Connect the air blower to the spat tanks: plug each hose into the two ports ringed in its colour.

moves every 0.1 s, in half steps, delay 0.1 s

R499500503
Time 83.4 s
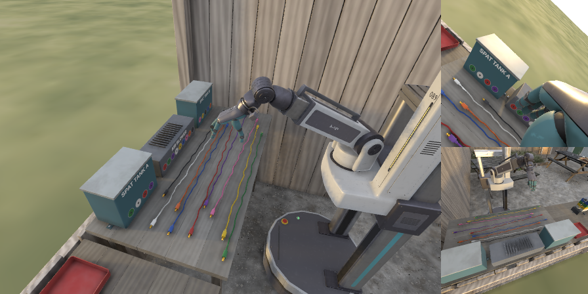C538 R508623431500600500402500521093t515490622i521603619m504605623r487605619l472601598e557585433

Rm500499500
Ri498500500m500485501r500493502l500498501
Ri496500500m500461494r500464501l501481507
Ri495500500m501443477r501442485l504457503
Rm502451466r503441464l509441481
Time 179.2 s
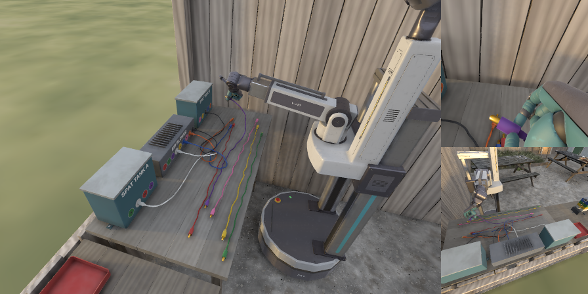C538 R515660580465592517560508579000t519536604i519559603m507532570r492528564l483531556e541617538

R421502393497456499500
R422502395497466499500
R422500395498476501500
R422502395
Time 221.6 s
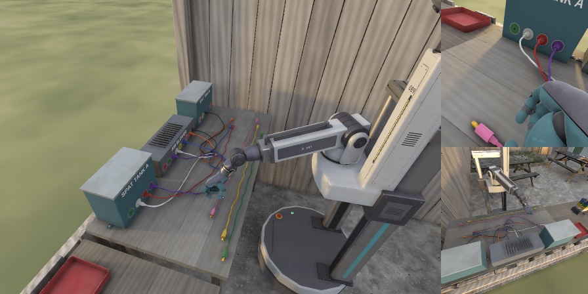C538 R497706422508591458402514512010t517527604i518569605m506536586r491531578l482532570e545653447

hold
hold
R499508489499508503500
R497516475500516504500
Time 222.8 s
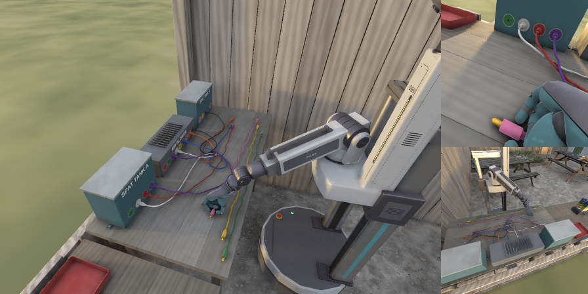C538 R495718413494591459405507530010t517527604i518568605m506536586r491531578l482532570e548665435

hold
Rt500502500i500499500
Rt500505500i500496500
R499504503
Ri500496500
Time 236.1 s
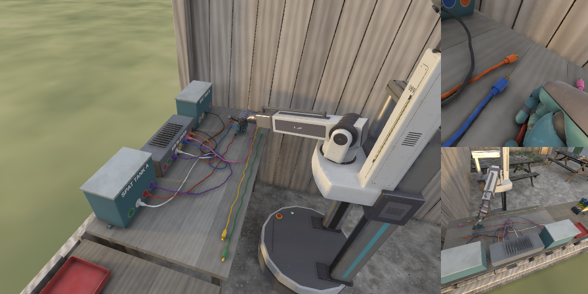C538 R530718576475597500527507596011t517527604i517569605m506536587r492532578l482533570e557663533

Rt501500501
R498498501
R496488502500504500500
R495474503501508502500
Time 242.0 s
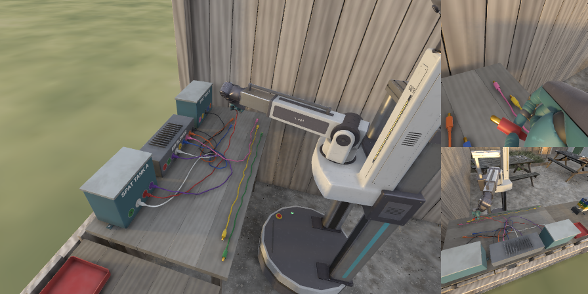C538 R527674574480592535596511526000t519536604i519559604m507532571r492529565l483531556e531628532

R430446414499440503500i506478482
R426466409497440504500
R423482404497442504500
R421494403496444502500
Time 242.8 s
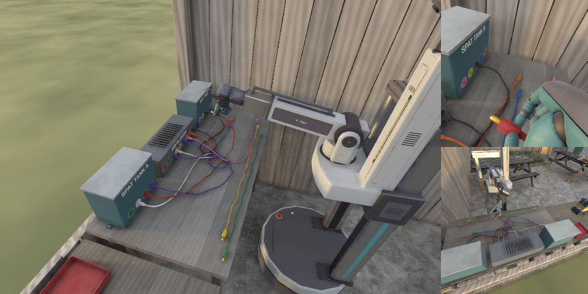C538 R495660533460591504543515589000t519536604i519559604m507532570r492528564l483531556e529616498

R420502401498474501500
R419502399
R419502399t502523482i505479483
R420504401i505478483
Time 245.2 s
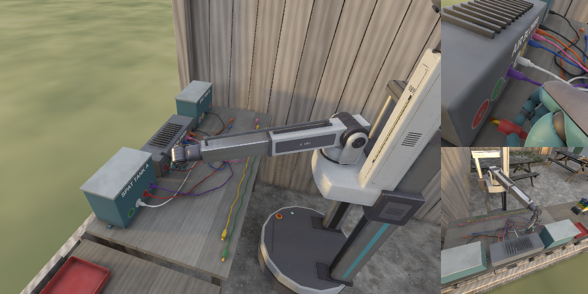C538 R441707472459591496528516594000t518536604i519560605m507532569r492528563l483531555e481656448

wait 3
Rm500500501r500501500l501500502
hold
R497500504
R493502503501500502500
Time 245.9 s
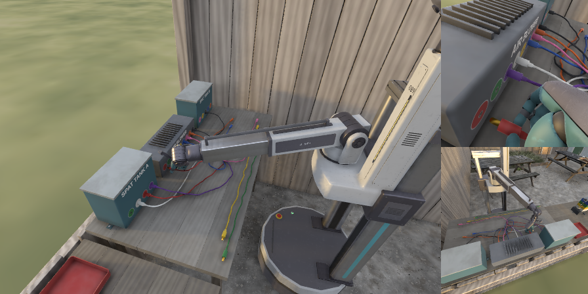C538 R441707472459591496528516594000t518536604i519560605m507532569r492529564l483531556e481656448

R489502505500500504500
R489500505500500504500
R490500507
R489500505501500502500
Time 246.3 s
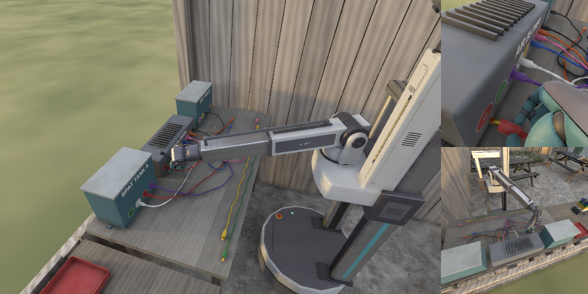C538 R439708472457590497528517594000t518536604i519560605m507532570r492529564l483531556e480656448

R489500505
R491500504
R491500504
R489500505
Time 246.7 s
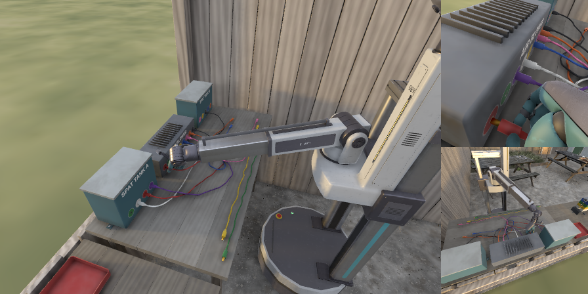C538 R437708473456590497528517595000t517536604i519560605m507532570r492529564l483531556e479657449

R491500504
R493500503t502513492i503485490
Rt503516490i504483488
Rt504518487i505481485
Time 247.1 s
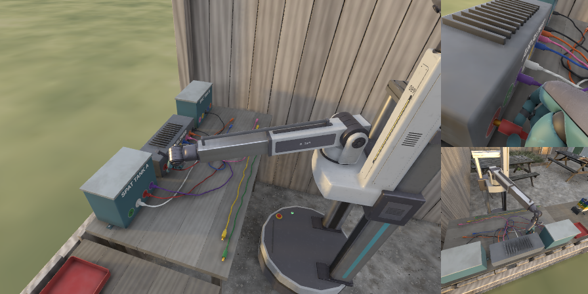C538 R436708474456590497528517595000t517536604i519560604m507532570r492529564l483531556e477657449

Rt504521485i505479483
Rt504523483i505478482
Rt505524481i506477481
R492500502501500502500
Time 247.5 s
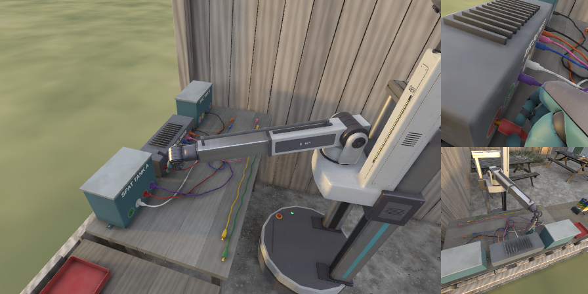C538 R436708474456590497528517595000t517536604i519559603m507532570r492529564l483531556e477657449

R484500503503500505500t504524481
R477500502501502506500
R472500502500502504500
R472502502
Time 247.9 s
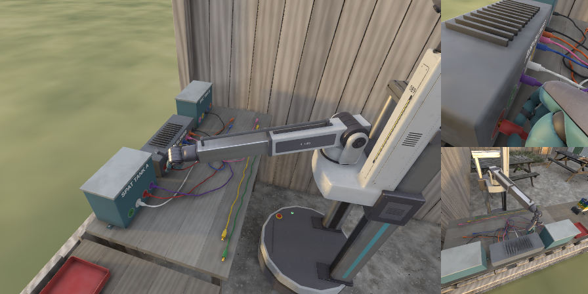C538 R434707474453588499529517594000t516536604i519559604m507532570r492529564l483531556e477658449

R478502500501498502500
hold
R481502502501498502500
R486502504500498500500
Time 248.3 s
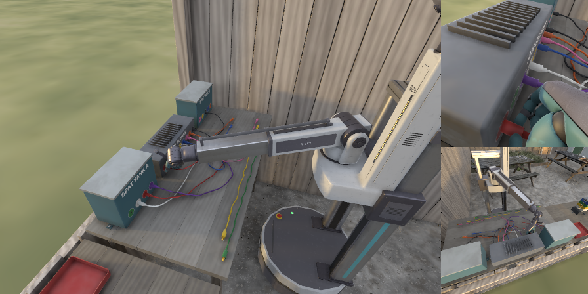C538 R433707474452588499529516594000t514537603i519560603m507532570r492529564l483531556e476658449

R495502503499498498500
R496502502
hold
hold
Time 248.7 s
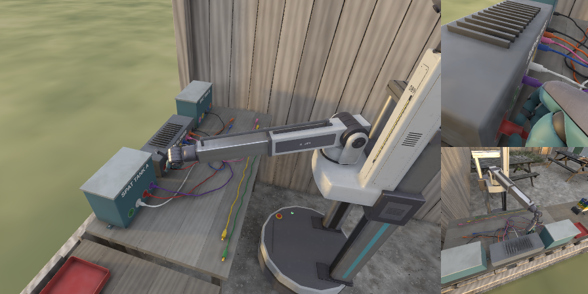C538 R433707474452588499528517594000t515537604i519560603m507532570r492529564l483531556e476658449

R496500502t504518489i504482488
Rt501506497i501494497r500500499
R496498502t500499500i500501500r499500500l499500500
R498498501r499500500l499500500
R503496501r500500499l501500500
R506490499t500499499i500500499r501500500l501500500
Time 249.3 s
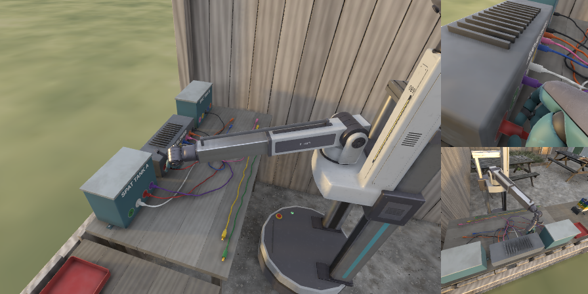C538 R433707474453588499528517595000t515535605i518562604m507532570r492529564l482531556e476657449

R516478497t500496500i499502500
R526466494t501492500i499507501m500500503r500500503l500499504
R540452490t501493501i499506501m500502510r499501506l500499507
R553444486t502496500m500502509l500500507
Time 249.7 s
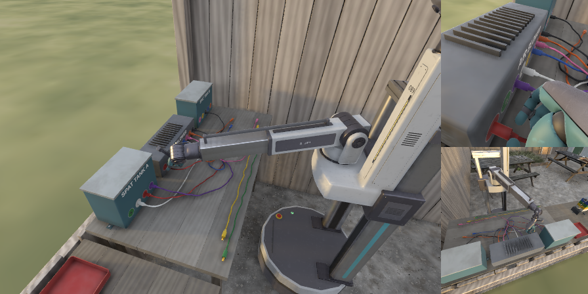C538 R437702473453588499528517595005t516529604i518567605m507532572r493529566l483530558e480653448

R560442482m500503509r499502509l500500506
R560448482m500501503l500502508
R549462486m500501503r500501506
R536472492m500501503r500501503
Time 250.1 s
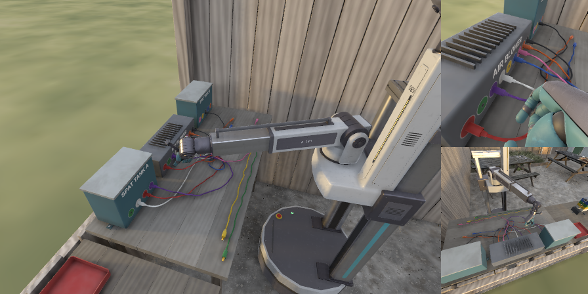C538 R450690469453588499528517595010t517527604i517569605m507535581r491531576l482531567e492643445

R519488498l500501502
R504496500m499501503l500501502
R498500501m499501503
Rl500500501
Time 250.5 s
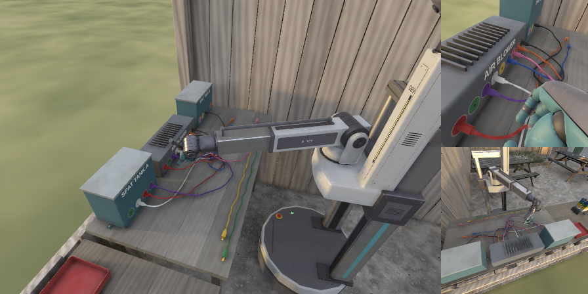C538 R453688468453588499528517595010t517527604i517569605m506536585r492531578l482532570e497640444

B500499500
B501491500
B504476500
B506461500
B507452500
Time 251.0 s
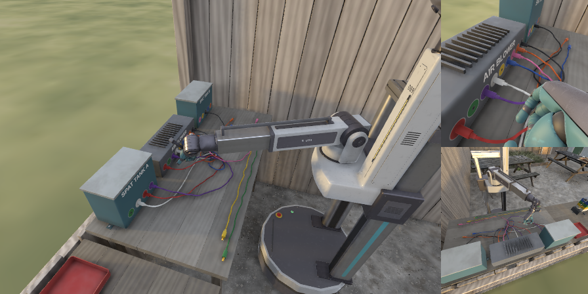C538 R453688471453588499528516595011t517527604i517569605m506536586r492532578l482532570e497640448

B507452500
B506461500
B504475500
hold
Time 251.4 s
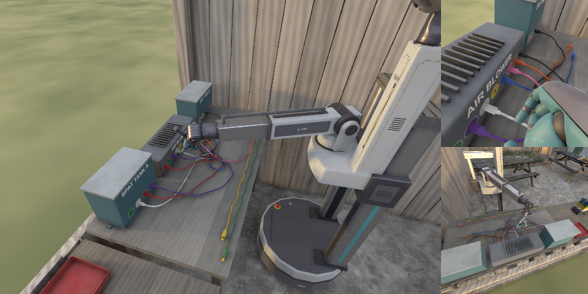C538 R455688492453588498528517594011t517527604i517569605m506536586r492532578l482532570e498640467

hold
hold
hold
hold
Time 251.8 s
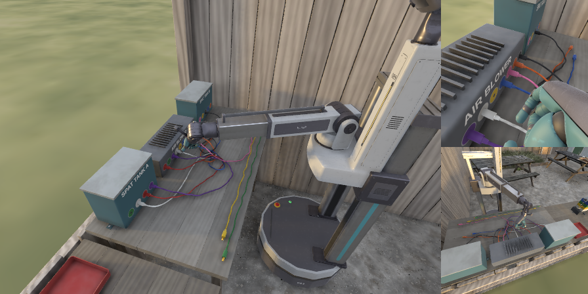C538 R455688493453588499528517595011t517527604i517569605m506536586r492532578l482532570e498640470

hold
hold
R515488495
R533478485500498500500
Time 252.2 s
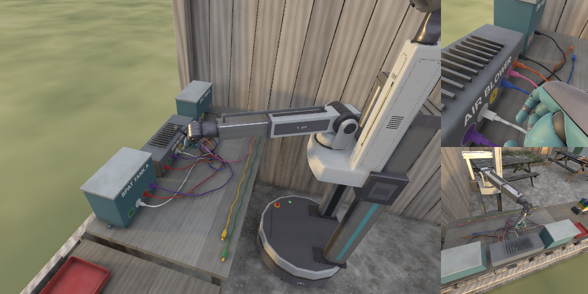C538 R455688494453588499528517595011t517527604i517569605m506536586r492532578l482532570e498640470

R548476466500488500500
R556482445502476499500
R558498422502462499500
R557514405501454497500
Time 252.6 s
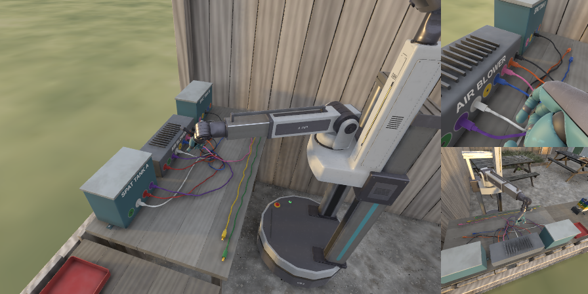C538 R464683486453588495520516597011t517527604i517569605m506536586r492532578l482532570e509637465

R556522398503448496500
R555522396504446498500
R557522396502444499500
R557520396502442499500
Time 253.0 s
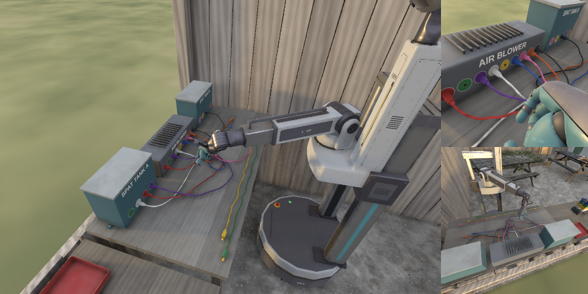C538 R476687465459589481485513598011t517527604i517569605m506536586r492532578l482532570e527640454

R555518396502440499500
R552516396503440501500
R552514396503440501500
R554514395503440501500
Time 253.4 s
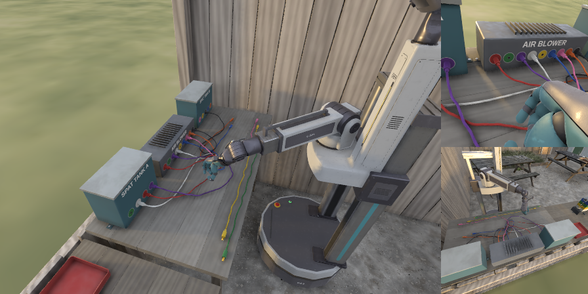C538 R488691442470590468446511583011t517527604i517569605m506536586r492532578l482532570e544643446

R554514395502442499500
R554514395502444499500
R553520393501446502500
R550530396501450502500
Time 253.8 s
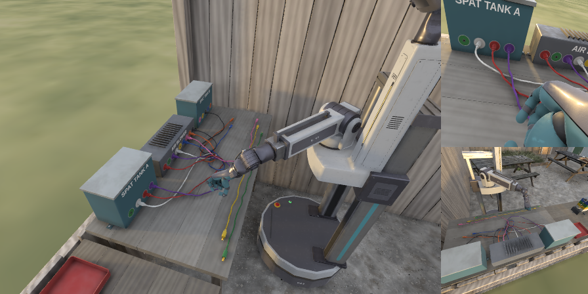C538 R500694419484591462416508554011t517527604i517569605m506536586r492532578l482532570e554645438

R541538410500458500500
R530542428500470500500
R514542451497484499500
R505536469497494499500
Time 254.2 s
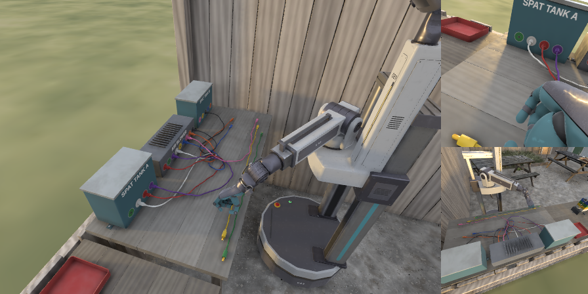C538 R509702400495591460404506527011t517527604i517569605m506536586r492532578l482532570e560652429

R500520487
R498506496
hold
hold
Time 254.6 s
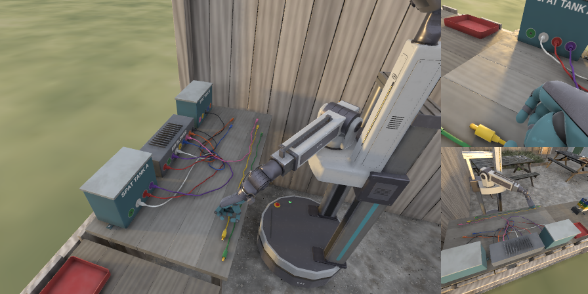C538 R510707395496591459403507525011t517527604i517569605m506536586r492532578l482532570e560656426

hold
R499500503
hold
R497500504
R497500504
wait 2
R495506489499500494500
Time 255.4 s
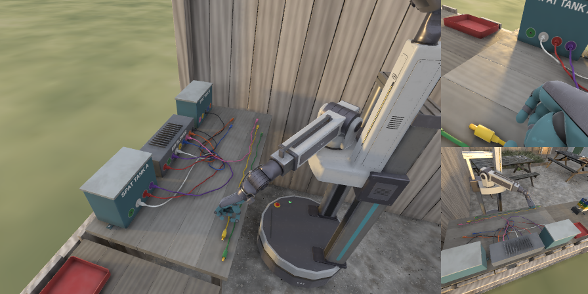C538 R510707395496591459403507525011t517527604i517569605m506536586r492532578l482532570e559656427

R491514476498500490500
R488526466495498485500
R488536466495498480500
R491540476
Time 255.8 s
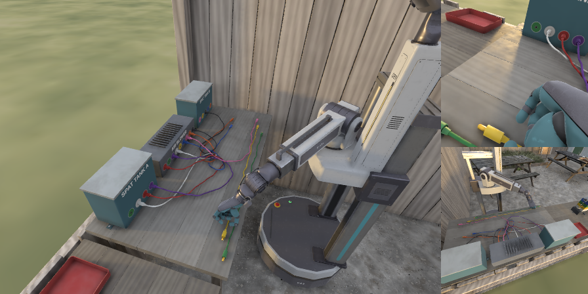C538 R509710391502590457404514524011t517527604i517569605m506536586r492532578l482532570e555657423

R494536487498500492500
R498526496
R498516501
R498508501
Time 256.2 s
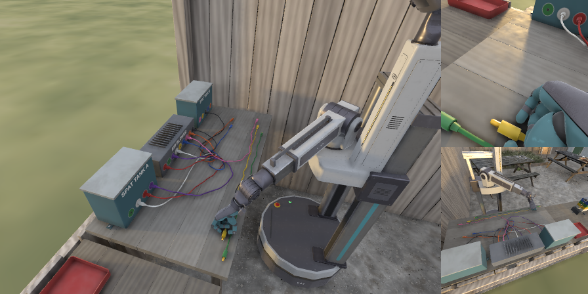C538 R508717387509589456405521524011t517527604i517569605m506536586r492532578l482532570e551662420

Ri500500501
hold
Ri499501502
Rt500502500i499500502
R501504502t500505500i500497501
Ri500496501
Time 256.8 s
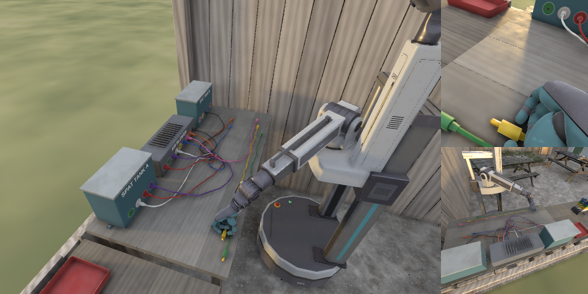C538 R508718387509589456405521524009t517528604i518567604m506536586r492532578l482532570e550663419

Rt500504500i500496501
Ri500496500
Rt500502500i500496500
Rt500499499i500500501
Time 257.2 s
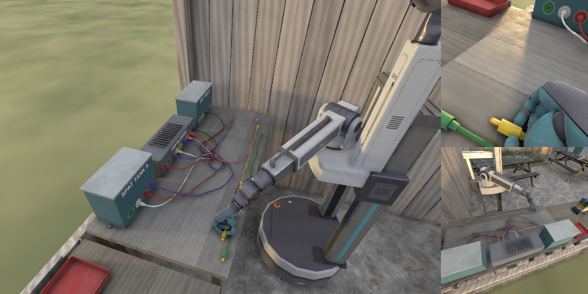C538 R508718387509589456405521524001t517533605i519561604m506536586r492532578l482532570e551663419

Rt501508495i502492496m500500499r500499497l501500499
Rt503519489i504483489m501498496r500499496l501499496
R498500501t503524484i505478482r500499496l502499496
R498498501t503520487i504483487m500498496r500499496l502499496
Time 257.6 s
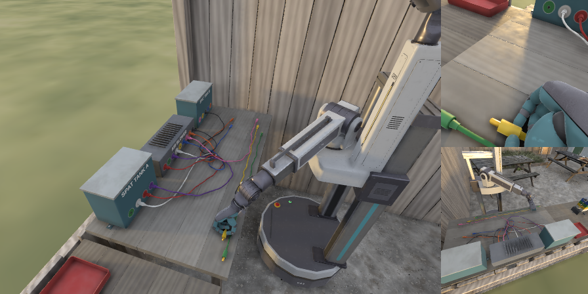C538 R508718387509589456405521524000t518534604i519558603m506535584r492531576l482531568e551663419

R499486503t502519488i503485491m500498496r500499496l502500496
R497470504t501515491i502490495m500499496r500499496l501499496
R495448509t501513492i502490495m500499496r500499496l501499496
R493430514m500499496r500499496l500499496
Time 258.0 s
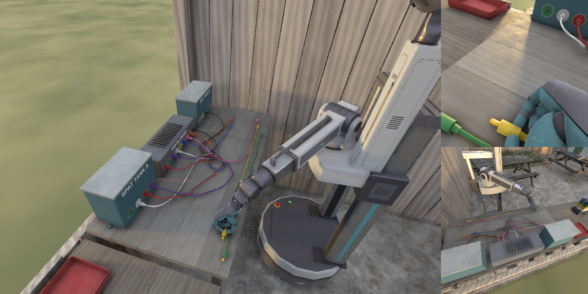C538 R508714387509589456405521524000t518535605i519558604m507533579r492530572l484530562e551661420

R491406522m500499496r500499496
R488390530t502515489i503486491m500499496r500499496
R485384538t502518487i503484488m500499496r500500496l500501499
R481382544t503520485i504482486m500500497r500500496
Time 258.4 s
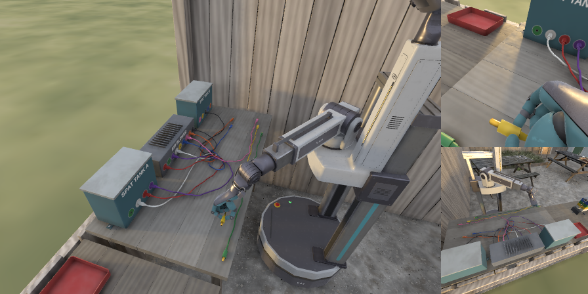C538 R507697391509589456405521524000t518535605i519558604m507532574r492528568l483530559e550646423

R476388556t503523483i505480485m500501498l500501499
R472396571500504500500t504525481i505479483m500501498r500500497
R466416587500516500500t504526479i505478482
R461434600501528502500
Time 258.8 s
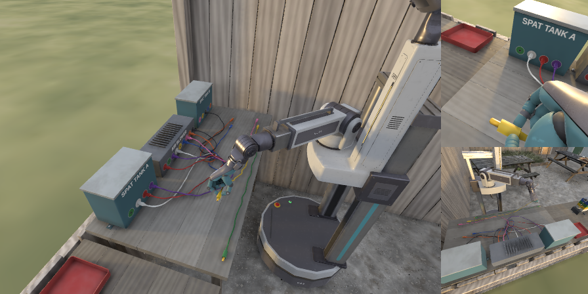C538 R502671404508589456406521526000t518535605i519558603m507532571r492528565l483531557e547626433

R457458611501536502500l501500500
R456476616501538502500
R455492621502540499500
R453498624502544499500
